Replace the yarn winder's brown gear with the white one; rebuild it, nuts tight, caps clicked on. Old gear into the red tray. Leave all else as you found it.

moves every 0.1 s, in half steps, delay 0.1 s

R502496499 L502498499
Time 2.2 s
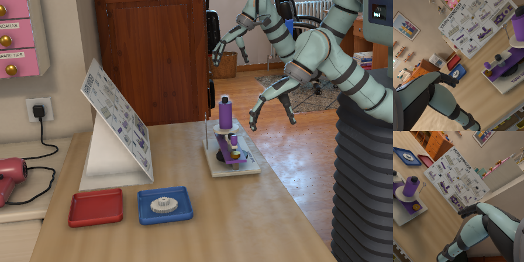C519 R526574620500600500402500480081t513490603i520589604m505590605e592587637 L543592514500600500598500520081t513510603i520411604m505411605e624591515

hold
Li501500500
Lm501500500
Li502500500m502500500
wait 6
Ri501500500
Rm501500500
Ri502500500m502500500
hold
hold
hold
hold
hold
B505499496
B518496487
B531492478
B538490474
R486506502 B535491476
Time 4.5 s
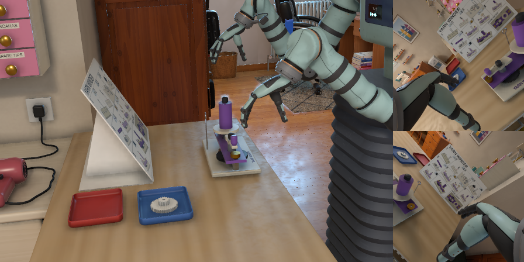C519 R523573624499600500401499484081t513490603i520589604m505590605e587587640 L535591518499600500599501516081t513510603i520411604m505411605e615591516

B524494483
hold
hold
hold
hold
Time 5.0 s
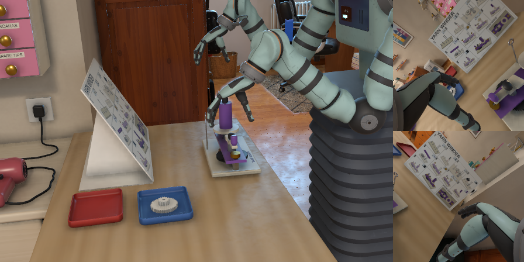C519 R512575632500600500401500489081t513490603i520589604m505590605e581587643 L520591525500600500599500511081t513510603i520411604m505411605e602591519

hold
hold
hold
L506494499
hold
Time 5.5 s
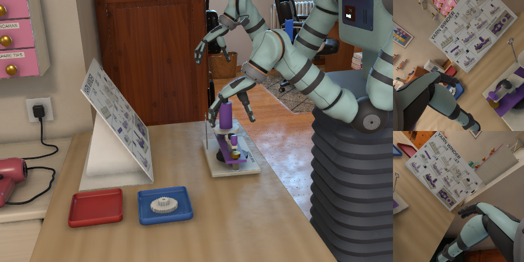C519 R512575631501600500401501489081t513490603i520589604m505590605e580587643 L519592525501600500599499511081t513510603i520411604m505411605e601591518

hold
R502498475500496500500t500504501i500493501m500496500 L502496495500502500500t500496501i500507501m500504500
R502500446500492500500t500509501i500487501m500490500 L501494488500504500500t500491501i500513501m500510500e497502479
R506500418500488500500t500511501i500486501m500488500e493498494 L504494485500506500500t500489501i500514501m500512500e497502469
R513502393500484500500t500513500i500489500m500488500e489496496 L509492481500508500500t500487500i500512500m500512500e498502468
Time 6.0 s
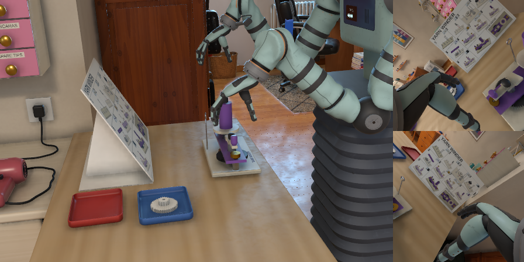C519 R513575626500600500401500486078t513493604i520582605m505586605e580587640 L520591524500600500600500510078t513507604i520418605m505414605e601591516

R516506381500482500500t500511500i500496500m500488500e484494494 L511492475500510500500t500489500i500504500m500512500e501502460
R513508375498480501500t500505500i500496500m500495500e481494478 L512494473500512500500t500495500i500504500m500505500e503500448
R513512375498478501500t500505500i500496500m500495500e474488481 L513498470501514502500t500495500i500503500m500505500e505500438
R512514378498480501500t500504500i500498500m500499500e471486480 L512500468502514499500t500496500i500502500m500501500e509498432
R511516394498482501500t500510500i500497500m500497500e476488476 L511502471502514499500t500490500i500504500m500503500e507494439
